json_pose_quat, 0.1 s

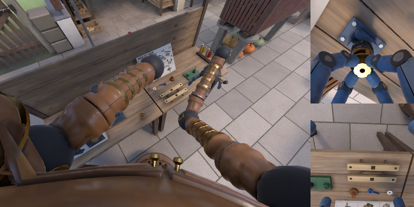R 718 -268 331, 0 0 -100, 0 100 0, 195, tips 0 -110 179, 109 0 179, 0 109 179, -109 0 179. L 476 433 166, 0 0 -100, 79 61 0, 23, tips 0 21 177, 21 0 178, 0 -22 178, -22 0 177. Base. Camera 105 11 1057, 48 8 -87, 16 -99 0
{"right": {"position": [0.718, -0.268, 0.331], "rotation": [0.000, 0.001, -1.000, 0.001], "gripper": 0.195, "thumb": [0.000, -0.110, 0.179], "index": [0.109, 0.000, 0.179], "middle": [0.000, 0.109, 0.179], "ring": [-0.109, 0.000, 0.179]}, "left": {"position": [0.476, 0.433, 0.166], "rotation": [0.002, 0.439, 0.898, 0.002], "gripper": 0.023, "thumb": [0.000, 0.021, 0.177], "index": [0.021, 0.000, 0.178], "middle": [0.000, -0.022, 0.178], "ring": [-0.022, 0.000, 0.177]}, "base": [0.000, 0.000, 0.000]}

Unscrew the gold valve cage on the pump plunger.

{"left": {"position": [0.476, 0.432, 0.167], "rotation": [0.001, 0.294, 0.956, 0.001], "gripper": 0.008, "thumb": [0.000, -0.003, 0.162], "index": [-0.016, 0.000, 0.152], "middle": [0.000, 0.014, 0.153], "ring": [0.013, 0.000, 0.153]}}
